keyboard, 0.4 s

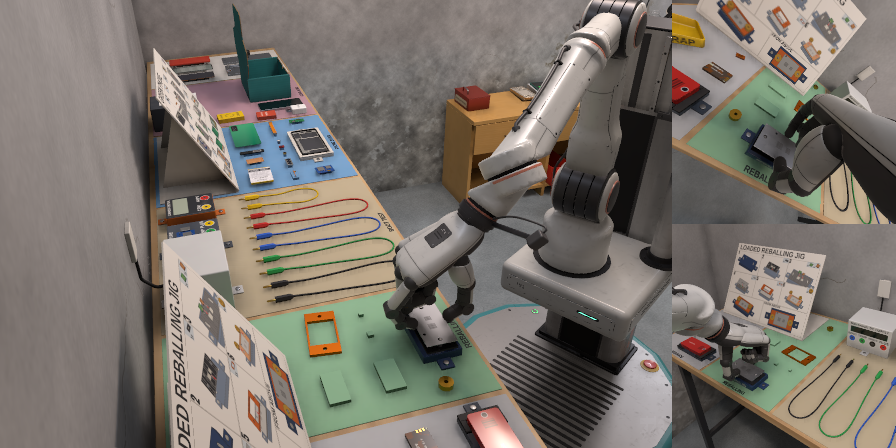R 129 692 785, 0 100 0, -97 0 -26, 26, tips 24 34 155, 24 99 157, 9 62 95, -15 58 85, -31 57 77. Base. Camera 721, -2 53 85, 100 4 0

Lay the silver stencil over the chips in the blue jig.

> f7 x15
